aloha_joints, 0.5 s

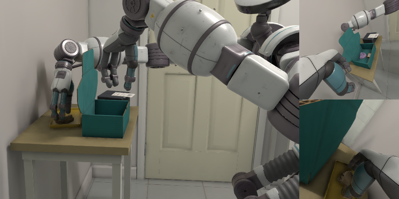R joints 118 12 -75 54 105 -71 -52, 912 100 40, 0 1 -100, 3 100 1, 72, tips 21 12 153, 30 104 155, 6 105 155. L joints 105 75 -43 112 99 -80 -4, 660 373 227, -1 -1 -100, -76 66 0, 40, tips 21 -28 153, 30 -88 154, 6 -88 154. Torso joints 273. Base. Camera 531 1333 431, 4 -97 -25, -100 -5 3
[1.833, 1.304, -0.750, 1.950, 1.720, -1.393, -0.074, 0.34, 0.021, -0.028, 0.153, 0.030, -0.088, 0.154, 0.006, -0.088, 0.154, 2.067, 0.211, -1.311, 0.943, 1.832, -1.242, -0.902, 0.60, 0.021, 0.012, 0.153, 0.030, 0.104, 0.155, 0.006, 0.105, 0.155, 0.273, 0.000, 0.000, 0.000]

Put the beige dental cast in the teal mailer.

[1.833, 1.303, -0.750, 1.950, 1.719, -1.393, -0.074, 0.34, 0.022, -0.027, 0.153, 0.030, -0.088, 0.154, 0.006, -0.088, 0.154, 2.056, 0.179, -1.308, 0.888, 1.837, -1.257, -0.920, 0.59, 0.022, 0.014, 0.153, 0.030, 0.102, 0.155, 0.006, 0.103, 0.155, 0.273, 0.000, 0.000, 0.000]
